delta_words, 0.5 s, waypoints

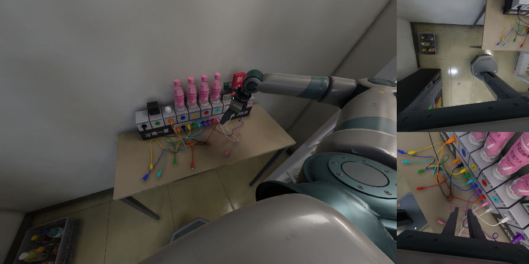R 138 514 521, -30 95 12, 37 0 93, 27. L -583 178 24, 8 99 -9, 88 -3 47, 128. Base. Head -27 50. Camera 683, 0 76 65, 100 0 0

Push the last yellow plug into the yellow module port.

R left 142 down 13 near 81 ccw 45 L right 0 tipaway 0 B500500500
